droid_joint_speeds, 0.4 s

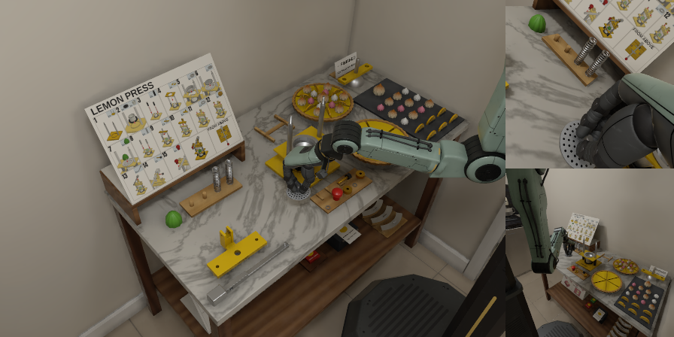R joints -41 -5 107 -16 -72 29, 441 268 107, -5 -1 -100, 97 23 -5, 2, tips 20 44 148, 31 65 150, 8 65 150, -13 50 70. Torso joints 784. Base. Camera -173 969 1116, 54 -46 -71, -66 -75 -1

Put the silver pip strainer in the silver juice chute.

[0.60, -0.13, 0.36, 0.31, -0.08, -0.62, 1.00, 0.000, 0.000, 0.000, 0.000, 0.000, 0.000, 0.000, 0.000, 0.000, 0.000, 0.000, 0.000, 0.000, 0.000, 0.000, 0.000]
